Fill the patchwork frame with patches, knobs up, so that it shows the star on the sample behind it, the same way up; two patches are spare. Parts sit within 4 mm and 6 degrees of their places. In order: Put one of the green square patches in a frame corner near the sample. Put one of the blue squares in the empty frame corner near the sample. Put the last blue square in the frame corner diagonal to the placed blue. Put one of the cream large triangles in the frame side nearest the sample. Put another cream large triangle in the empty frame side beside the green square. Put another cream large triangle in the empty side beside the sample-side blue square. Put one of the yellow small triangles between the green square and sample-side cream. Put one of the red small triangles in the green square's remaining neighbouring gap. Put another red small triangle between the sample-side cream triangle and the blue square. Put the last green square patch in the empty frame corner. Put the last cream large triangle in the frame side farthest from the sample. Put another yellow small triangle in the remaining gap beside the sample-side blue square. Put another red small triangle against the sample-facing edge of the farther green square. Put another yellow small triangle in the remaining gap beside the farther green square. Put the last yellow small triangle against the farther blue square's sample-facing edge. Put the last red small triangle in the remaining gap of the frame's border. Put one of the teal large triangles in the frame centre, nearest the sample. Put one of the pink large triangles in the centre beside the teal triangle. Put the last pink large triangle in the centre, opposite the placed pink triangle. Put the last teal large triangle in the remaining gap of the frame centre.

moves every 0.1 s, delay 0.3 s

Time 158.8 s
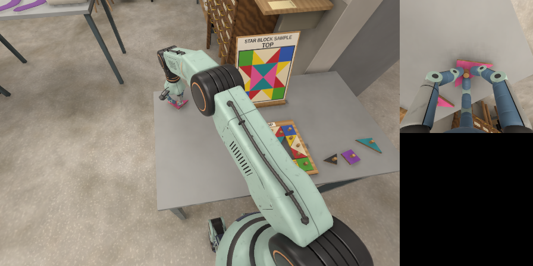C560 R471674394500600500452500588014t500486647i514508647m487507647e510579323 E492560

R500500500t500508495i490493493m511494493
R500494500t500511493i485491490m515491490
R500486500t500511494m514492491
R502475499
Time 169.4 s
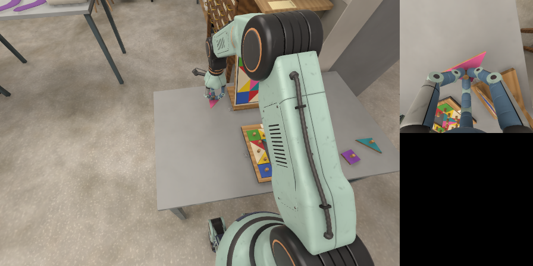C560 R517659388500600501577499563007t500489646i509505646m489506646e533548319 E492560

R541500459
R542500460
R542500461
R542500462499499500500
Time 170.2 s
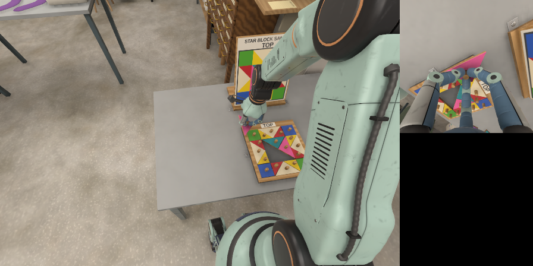C560 R552659353499600501576500565007t500489646i509505646m489506646e550526303 E492560

R535505466499499500500
R528511472
R517517483
R507521492
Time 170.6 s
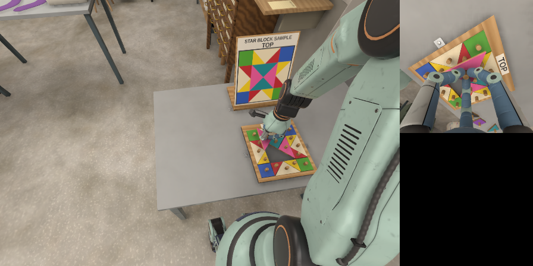C560 R568660338499600501576500564007t500489646i509505646m489506646e559521296 E492560

R501517498
R500510500
R500504500
hold
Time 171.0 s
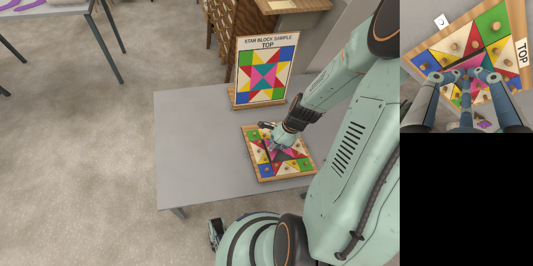C560 R576667330499600500576501565007t500489646i509505646m489506646e564524298 E492560

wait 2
R500501501i487493492m513492492
R500502502
R500504502500499500500
R500505501t500508496i489494494m511493493
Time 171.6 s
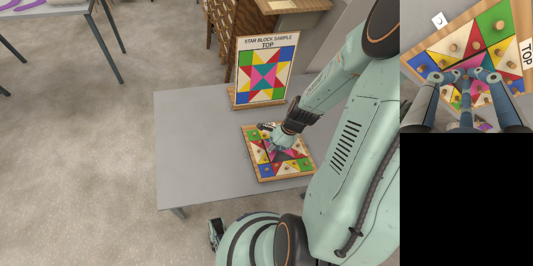C560 R576669330500600500576500565007t500489646i509505646m489506646e565525301 E492560

R500505500t500506497i491495495m509494495
R499504501
R498504501
R499504501t500507497
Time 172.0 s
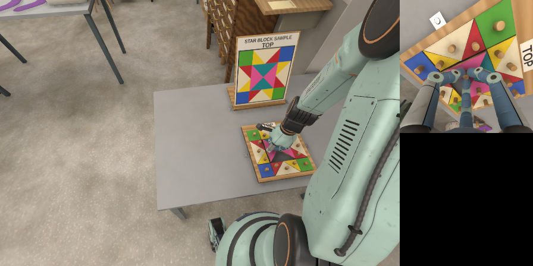C560 R576671330500600500575500566007t500488646i509505646m489506646e565527302 E492560

R500503500
hold
R500500500t500509496i490494494m511494494
Ri489494494
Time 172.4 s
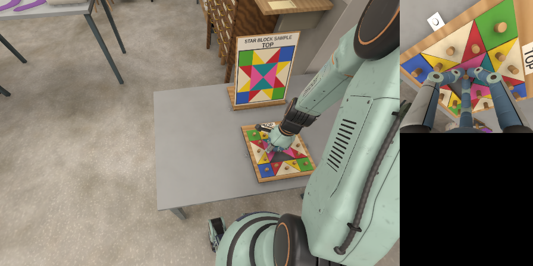C560 R576672331500600500575500566007t500488646i509505646m489506646e565528304 E492560

hold
Rm511493493
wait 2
R500501500t500506497i493496496m507496496
Rt500501499i498499499m502499499
Rt500498500i501501500m499501500
R500500500t500496500i503502500m497502500
R500495499t500494500i507504500m495503500
R501488499t500490500i511506500m491505500
R502478500t500493500i508505500m494504500
R507471501
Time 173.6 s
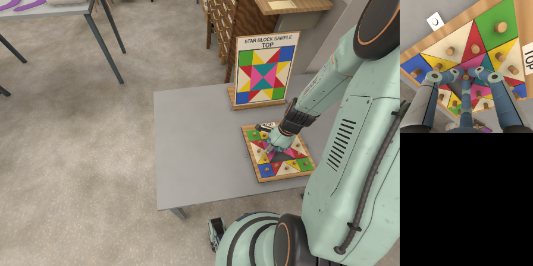C560 R576673331500600500575500566012t500486646i511506647m487507646e565528304 E492560

R520475502
R536484503
R549493504
R558498505500501499500
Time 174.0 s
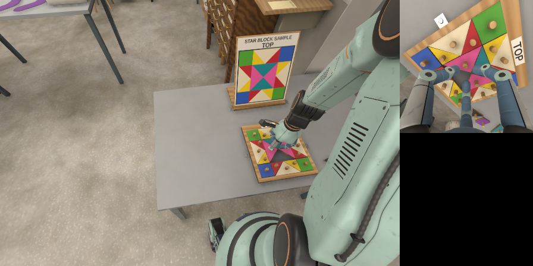C560 R577664331500600500575500566030t500477646i520511646m480511646e564522297 E492560

R561500505
R561500505
R562500505500501500500
R561501505
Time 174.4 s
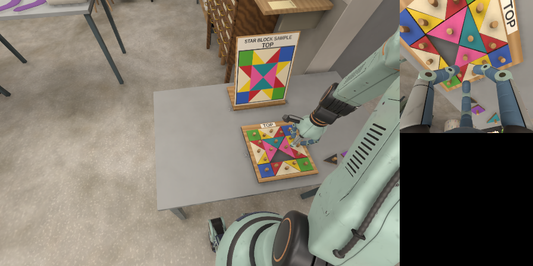C560 R600659333499600500576500565031t500477646i520512647m480512646e573522294 E492560

R562501505
R561501505499501499500
R561500505
R561500506
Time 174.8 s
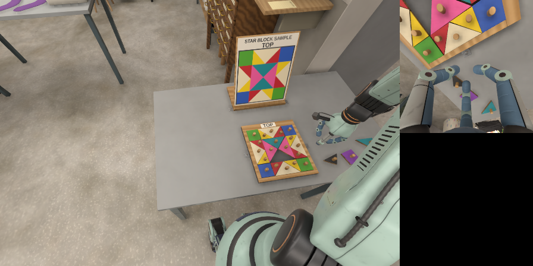C560 R627660335499600500576501565031t500477646i520512647m480512646e587529296 E492560

R562500506501501499500
R561501505
R561501505
R559501505500501499500
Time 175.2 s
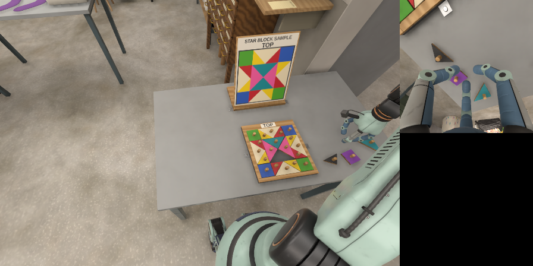C560 R654659338499600500577501564031t500477646i520512647m480512646e601539297 E492560

R554504504
R543508504
R526513503
R511515502
